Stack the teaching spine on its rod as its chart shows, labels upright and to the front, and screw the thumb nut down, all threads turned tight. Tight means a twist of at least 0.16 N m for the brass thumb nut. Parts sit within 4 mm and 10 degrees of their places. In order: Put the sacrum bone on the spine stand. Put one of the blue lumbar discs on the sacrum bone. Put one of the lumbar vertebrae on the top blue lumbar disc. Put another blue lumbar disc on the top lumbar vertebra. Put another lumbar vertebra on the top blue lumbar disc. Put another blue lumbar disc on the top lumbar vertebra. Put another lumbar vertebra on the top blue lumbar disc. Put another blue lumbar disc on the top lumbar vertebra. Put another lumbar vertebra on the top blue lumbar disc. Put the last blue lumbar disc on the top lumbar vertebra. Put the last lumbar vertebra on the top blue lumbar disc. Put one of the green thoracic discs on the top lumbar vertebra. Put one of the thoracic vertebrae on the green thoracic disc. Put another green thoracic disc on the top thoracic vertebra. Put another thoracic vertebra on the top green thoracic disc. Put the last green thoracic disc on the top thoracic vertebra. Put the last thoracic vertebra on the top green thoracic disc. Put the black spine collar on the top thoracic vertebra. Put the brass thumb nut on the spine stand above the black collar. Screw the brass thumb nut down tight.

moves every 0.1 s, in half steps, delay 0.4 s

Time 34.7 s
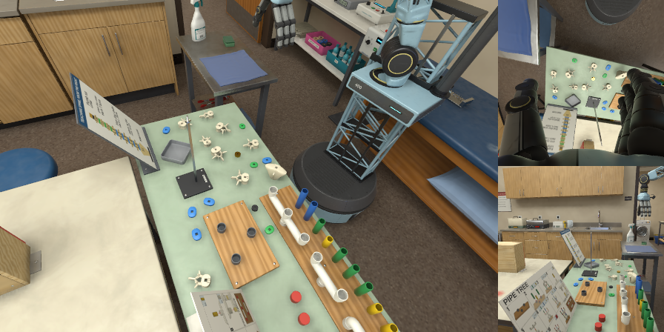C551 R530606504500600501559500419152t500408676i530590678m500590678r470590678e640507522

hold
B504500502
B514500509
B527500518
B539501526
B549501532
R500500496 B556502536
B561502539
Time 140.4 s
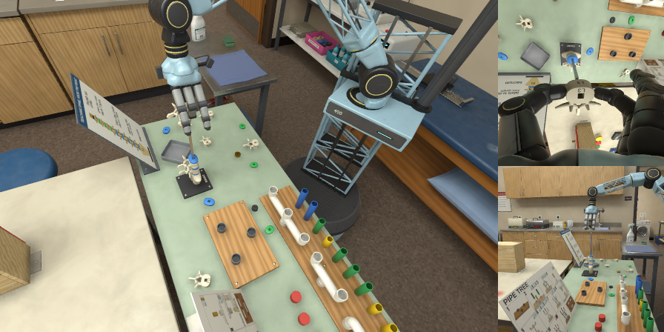C551 R462633409506599487545486412044t500464659i530594676m500531660r470595676e548539485

R500528500499500503500
R500528500494500513500
R502528499489502524500
R503524501485504529500
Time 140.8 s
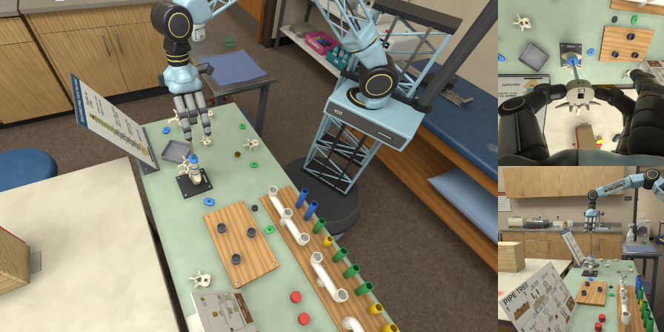C551 R462639409506599487545486412044t500464659i530594676m500531660r470595676e546541485

R500524500483504530500
R500524500483502530500
R501524502483502530500
R501524502483504530500
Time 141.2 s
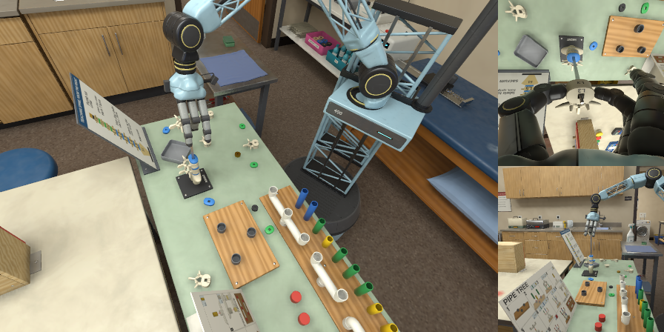C551 R461646408489597480546487412044t500464659i530594676m500531660r470595676e551537489

R500524500485504529500
R500524500487502527500
R502526499487502525500
R502536499490502518500
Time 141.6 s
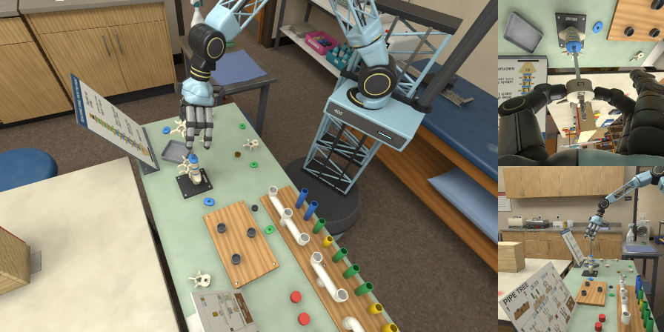C551 R461652408469590469547486413043t500464659i530594676m500531660r470595676e558531493

R500550500493502511500
R500566500496500505500
R500576500
R500582500
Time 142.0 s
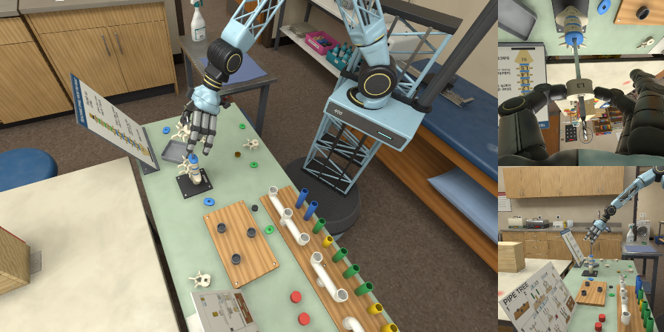C551 R461659408455581463548487413043t500464659i530594676m500531660r470595676e562528489

R502582499
R500566500
R500544500
R500526500
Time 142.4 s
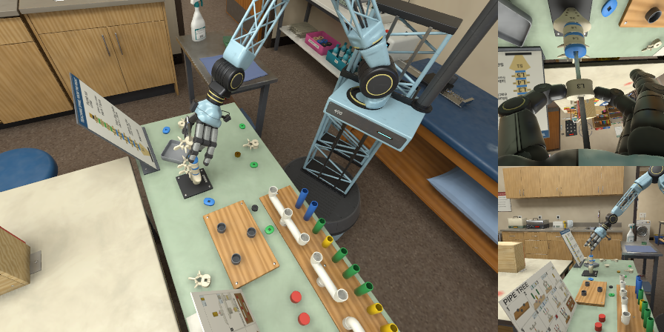C551 R461673408454580461548486413043t500464659i530594676m500531660r470595676e555533482

R500518500
R500512500
R500508500
hold
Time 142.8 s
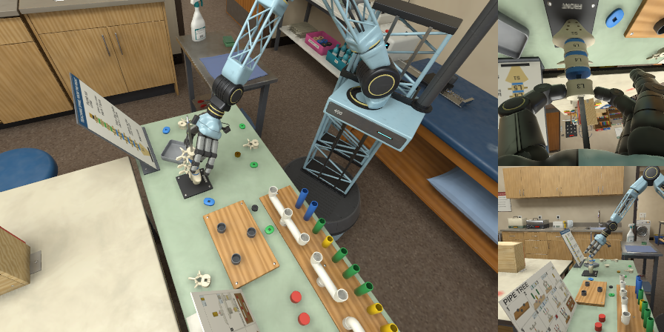C551 R461685408454580461548486413043t500464659i530594676m500531660r470595676e550537475

hold
hold
Rt500502499m500497499
R502500499t500501500m500499500
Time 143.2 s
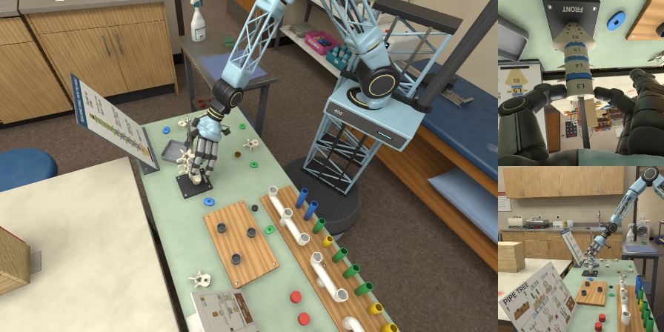C551 R461686408454580462548486413043t500464659i530594676m500531660r470595676e549538474

Rt500500501m500501500
Rt500499502
Rt500499503m500501500
R500500500t500499503m500501500
Rt500491510i500502499m500506504r500502499
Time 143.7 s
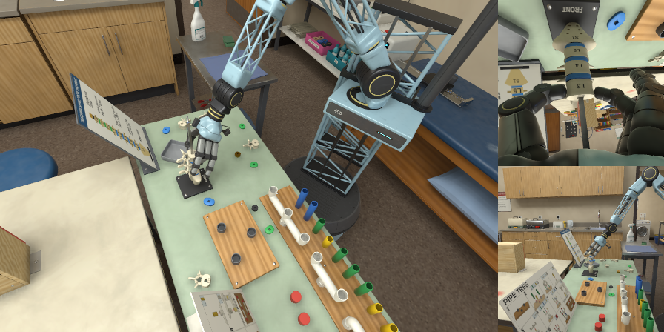C551 R461686408454580462548486413045t500464659i530594676m500532661r470595676e549538473

Ri500515492m500509509r500514493
R501498502t500493507i500520489r500520489
Rt500497503m500504505
R505494504t500502499i500514490r500515489
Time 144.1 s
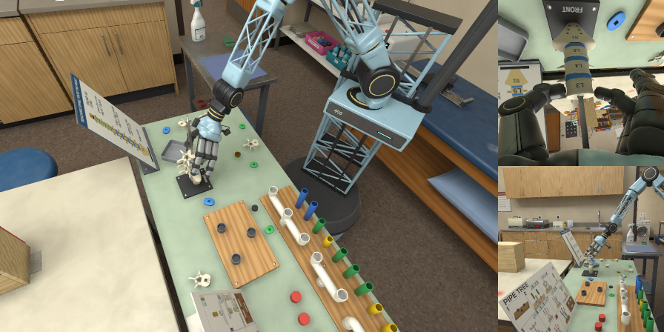C551 R461686408454580462548486413050t500461663i530594676m500534661r470595676e549538473

R510488508t500503497i500512491m500499500r500512491
R517480513i500510492r500510492
R523470518t500503497
R528464529502500499500t500504495m500497497
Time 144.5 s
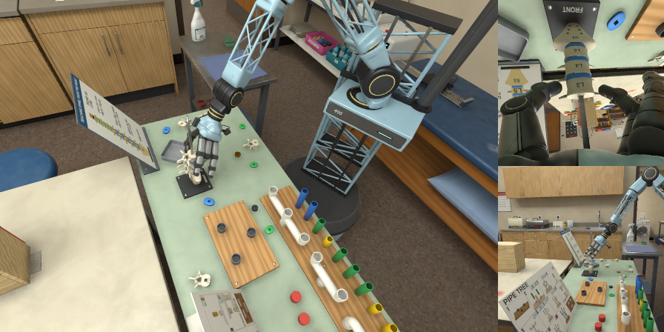C551 R461686409454580462548486413065t500454671i530614665m500542670r470614665e549537474

R532460543504502495500t500503498i500501500m500496500r500499500
R531466561507506489500t500499500i500501499m500500499r500501499
R522480579511510484500t500500499m500500499
R509494596513514480500t500501501i500498501m500497498r500499501
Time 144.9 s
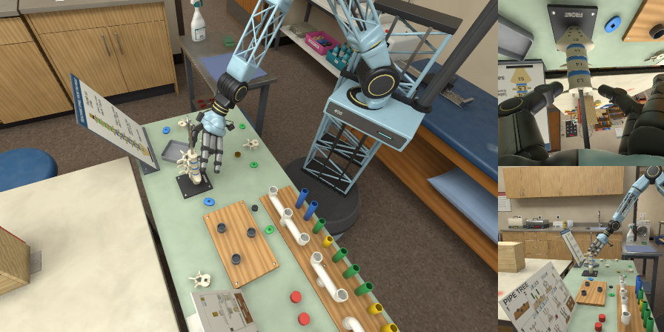C551 R467678414454581463548487413057t500458666i530624657m500539668r470624657e555532478

R495510605517516475500t500499501i500501499m500500499r500499501
R484524610517518468500t500501500i500504497m500499500r500500501
R470534609514516463500t500500498i500503497m500501499r500501499
R460542608509514459500i500505496
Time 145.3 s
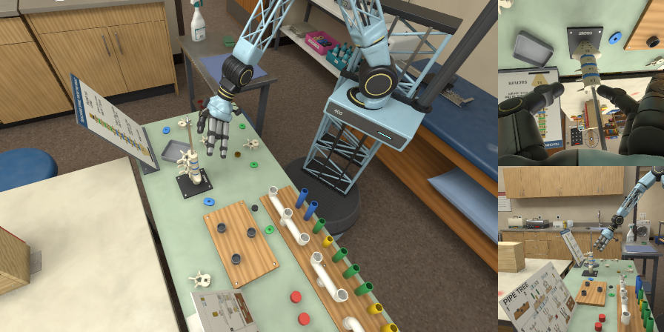C551 R471675430460587472540489409056t500459665i530621660m500538667r470625657e562528491

R451548605509516461500t500500498
R445554599507518467500i500502498r500504496
R436556590508520476500r500505496
R429560586508522486500
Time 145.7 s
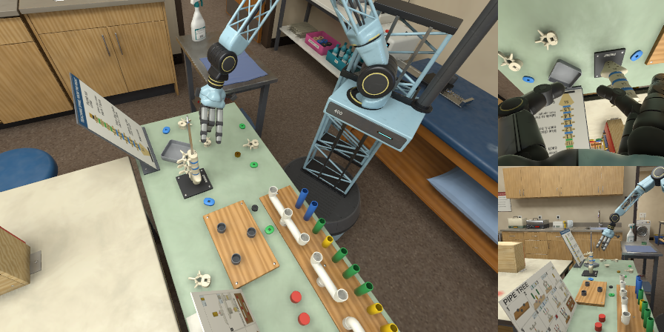C551 R467681453482597485527490404055t500459665i530623659m500538666r470622659e555538507

R421562574505522492500
R413562565502522499500r500501499
R407562555501520502500
R408558542501518502500
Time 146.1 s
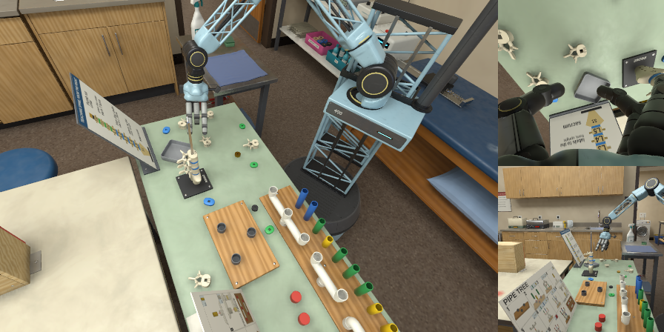C551 R453693474499600491511491401055t500460664i530624657m500538666r470624658e542556513

R412552525501514502500e449596490
R418546517501510502500
R426538507501508502500
R435530499501506502500
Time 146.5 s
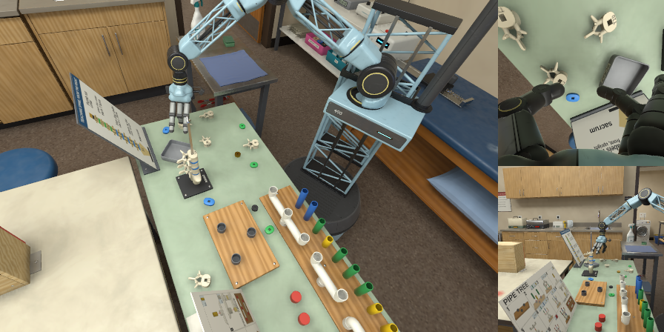C551 R432707486500600491494491401055t500459664i530625657m500538666r470625657e530575514

R447524496501504502500
R463518498
R481508496
hold
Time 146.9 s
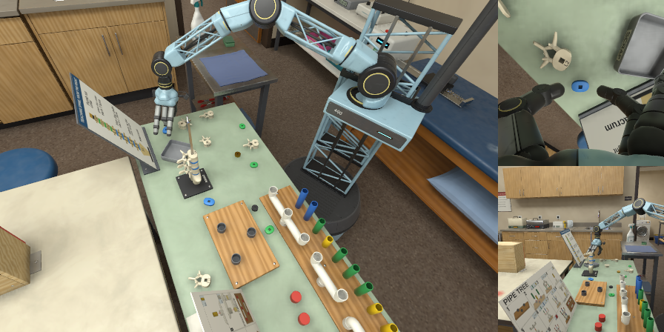C551 R417715488500600491489491401056t500459664i530625657m500538666r470625657e521595509

hold
R500500500501500502500
R500504500
R499520498
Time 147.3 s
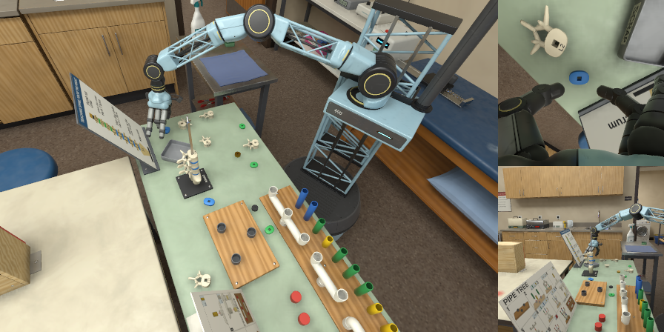C551 R413716487500600491489491401056t500459664i530625657m500538666r470625657e519601506

R498536497500498500500
R498544497500496500500
R501540497
R502528499
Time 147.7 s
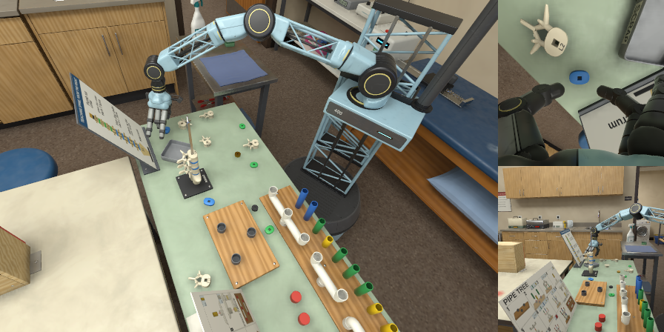C551 R413719487499600491489491401056t500459664i530625657m500538666r470625657e518602506

R502518499
R500510500
R500508500t500503496m500498496
R500508500t500505494m500495494
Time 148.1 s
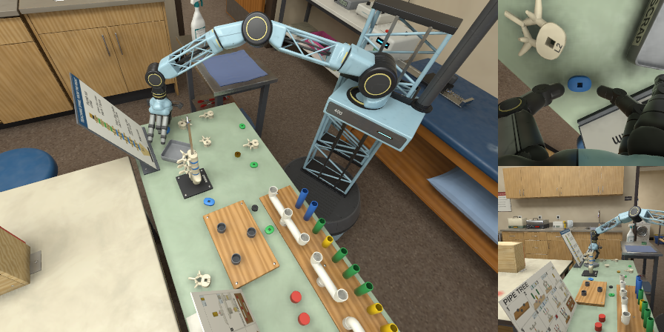C551 R413727487499600491491491401056t500459664i530625657m500538666r470625657e517608505

R500510500
R500508500t500503497m500495497
R500506500m500496499
R500504500t500501500m500495500
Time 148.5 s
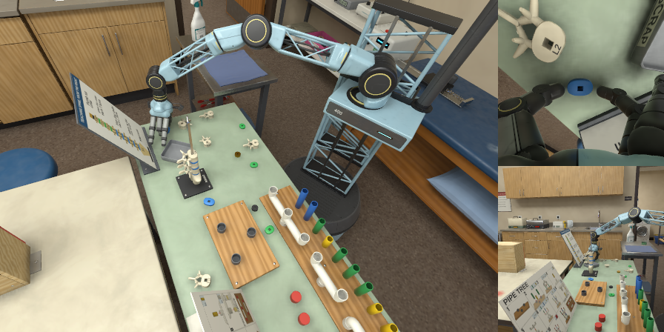C551 R413729487499600491491491401049t500463660i530625657m500535662r470625657e517609505

Rt500502501m500495500
Rt500503501m500500501
Rt500499501i500499501m500498499r500499500
Rt500501500i500495505m500496498r500496504
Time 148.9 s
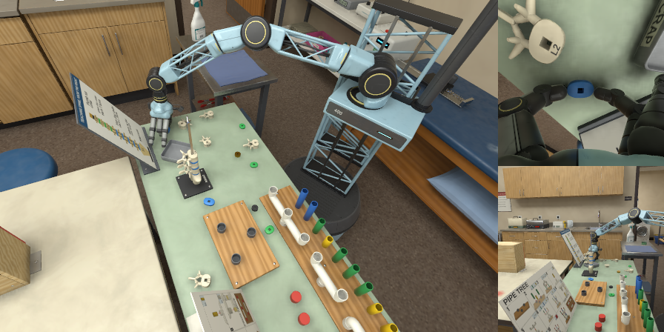C551 R413730487499600491491491401043t500465657i530625657m500531660r470625657e517611505

R502502499i500493506m500495498r500493506
Rt500503499i500493506m500493498r500492506
Rt500504499i500492506r500492506
Ri500492506r500492506
Ri500492506m500495499r500492505
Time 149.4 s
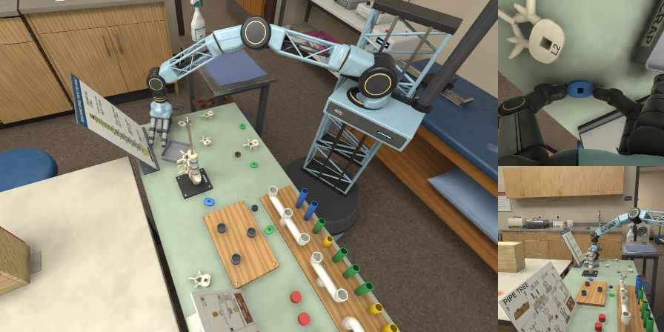C551 R413730487499600492491491401040t500465658i530621660m500529659r470622660e517610504

R500500500i500492505r500492505
R500494500i500494504r500492505
R500486500r500492505
R500476500i500495503
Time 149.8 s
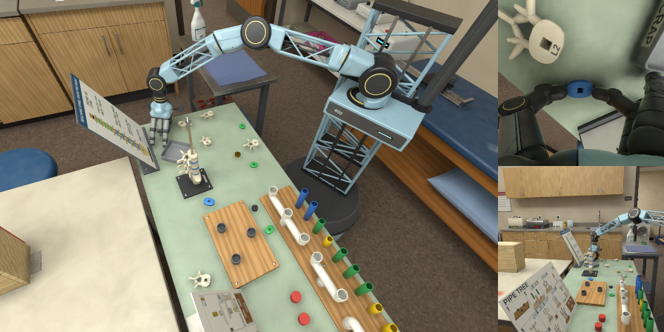C551 R413730487499600491491491401039t500465658i530611668m500528660r470610668e517610505

R502464499i500497502
R503448493
R505434485
R508422471
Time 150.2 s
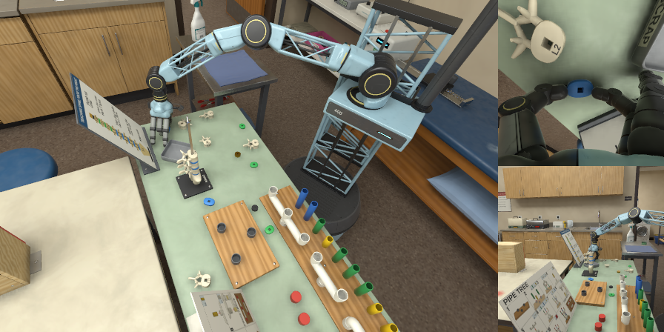C551 R413727487499600491491491401039t500466658i530605672m500528660r470602673e517608505

R514412458e516434495
R518402446
R521396439
R524392430
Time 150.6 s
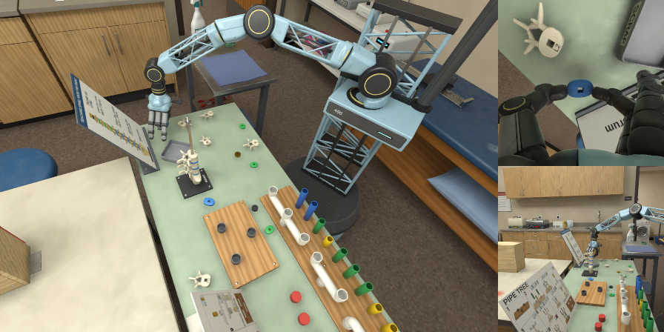C551 R414714483499600491490491401039t500466658i530604672m500528660r470601674e519597504

R527392426
R528396425
R530398424
R531400421
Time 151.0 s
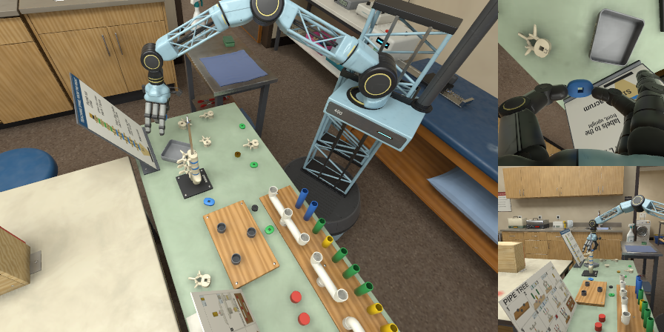C551 R419689468498600492490492401039t500466658i530604672m500528660r470601674e524580500

R533400422e528444470
R535402421e529446472
R536406423499498498500
R538408421499494498500
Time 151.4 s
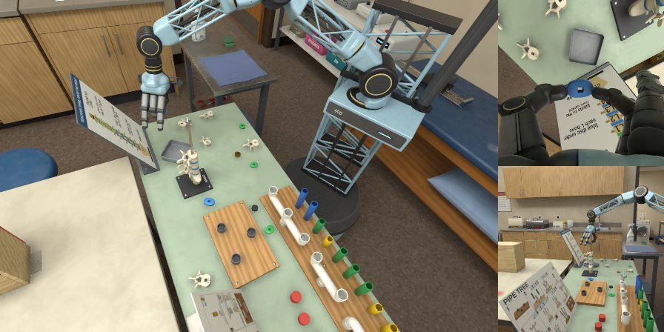C551 R425670454498600492490492401039t500466658i530604672m500528660r470601674e530564493

R542414424501486497500
R542416428502476499500
R545420429500466500500
R547426432499460498500
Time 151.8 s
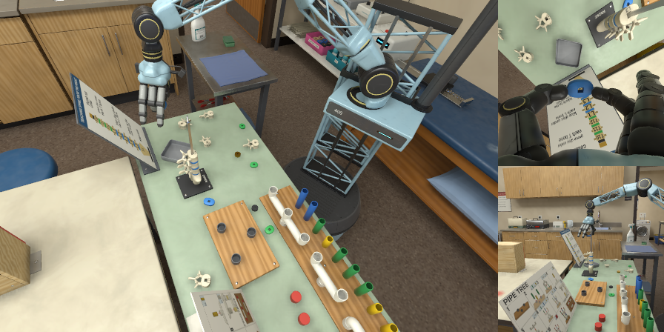C551 R433649437498600491492491401039t500466658i530604672m500528660r470601674e537552486

R549432436499460498500
R551442442499464498500e520478490
R554452451502468499500e520478494
R555464463502474499500
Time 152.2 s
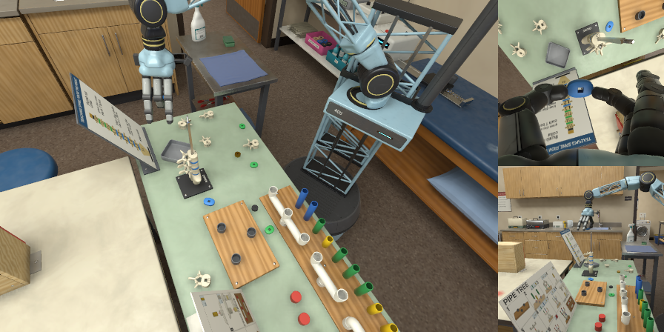C551 R443632422500600492516492402039t500466658i530604672m500528660r470601674e543544480

R554476473499482498500
R547492484499488498500
R534500497499492498500
R516502499
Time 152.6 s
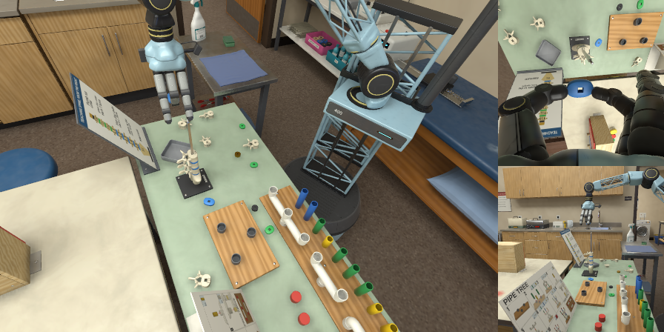C551 R454621411502600493539493408039t500466658i530604672m500528660r470601674e548538479

hold
hold
hold
R501518502500506500500
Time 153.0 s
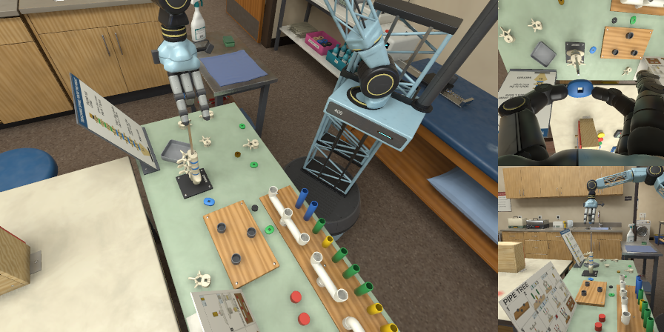C551 R462620409503600493545492411039t500466658i530604672m500528660r470601674e553534480

R500538500500510500500
R499548498500508500500
R500546500500504500500
R501538502
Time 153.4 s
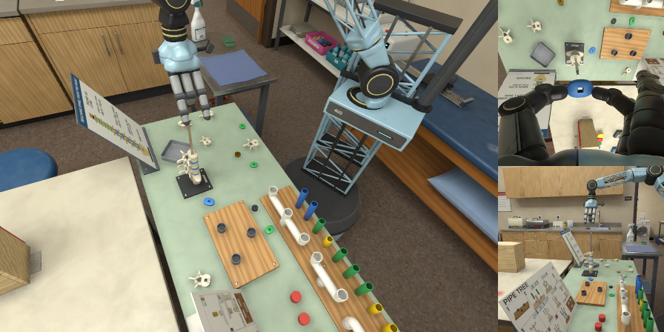C551 R462621409504600492543492410039t500466658i530604672m500528660r470601674e552534480

R500530500
R500524500
R500522500
R500524500
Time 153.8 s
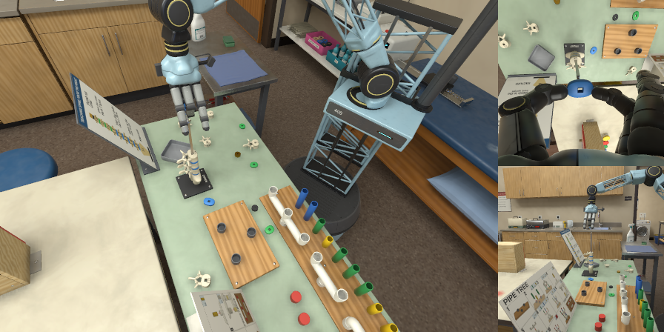C551 R462631409504600492540492409039t500466658i530604672m500528660r470601674e550536480

R500530500
R500532500
R501528502499500503500
R501528502494500513500e515490519
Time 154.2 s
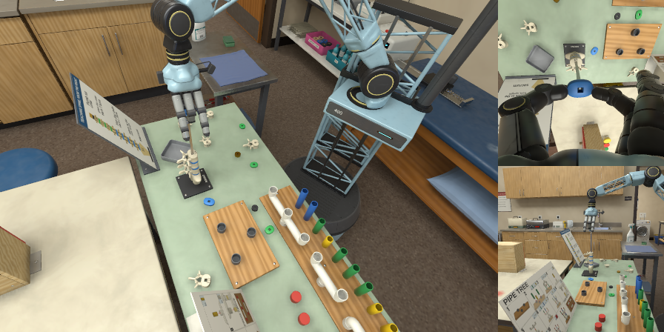C551 R461637409504600492540491409039t500466658i530604672m500528660r470601674e549537480

R503528501488502526500e533472529
R504526502487502532500
R507526503485500533500
R506528501485500533500
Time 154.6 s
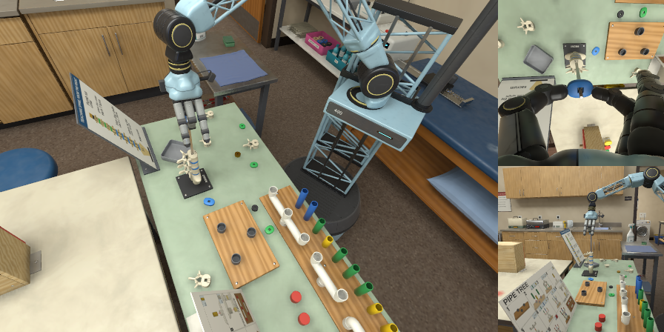C551 R461644409500600491540492409039t500466658i530604672m500528660r470601674e549538481

R507528503485500533500
R506526501486498530500t500504499i500500499m500494499r500499500
R506524501487498527500
R504520502489500524500
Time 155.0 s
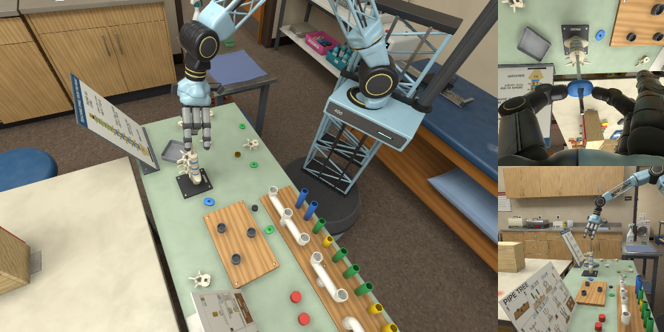C551 R461650409476595481541492409038t500466658i530604672m500528660r470601674e558530485

R504520500491500520500t500504498i500497501m500494498
R503520501493500519500
R503522501494500516500
R503528498
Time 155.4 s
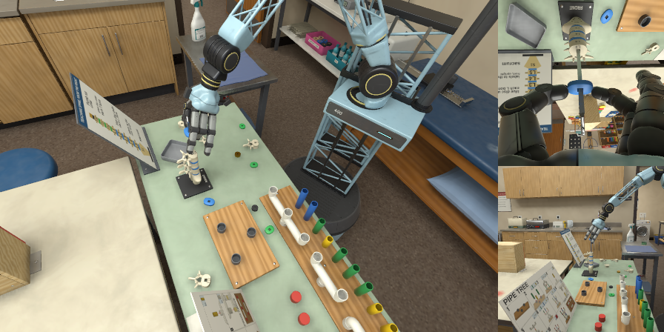C551 R462656409457586472544493410038t500467658i530603672m500528661r470600674e564525483

R502542499
R500558500
R500560500
R502556499
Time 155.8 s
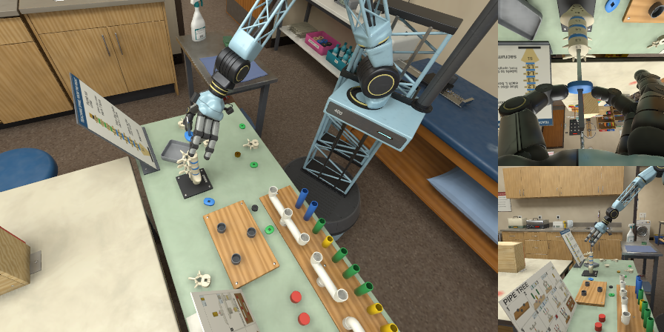C551 R462660409449580469544493411038t500467658i530601673m500528661r470600674e566523474

R500552500
R500540500
R500528500
R502518499
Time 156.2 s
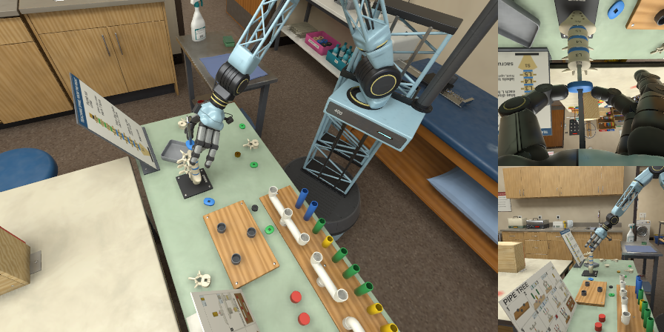C551 R462674409450580469544493411037t500467657i530600673m500528661r470600674e561527465

R502512499
hold
hold
hold
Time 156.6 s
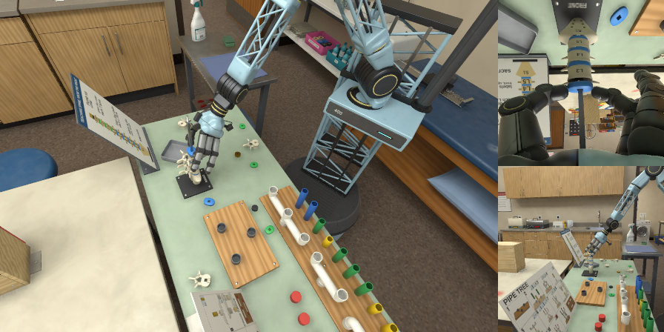C551 R462679409449580469544493411037t500467657i530600673m500527661r470600674e558530460

Rt500502500m500497499
Rt500501500m500499500
Rt500499500m500501500
hold
Rt500498500m500502500
R500498500t500498500m500502500
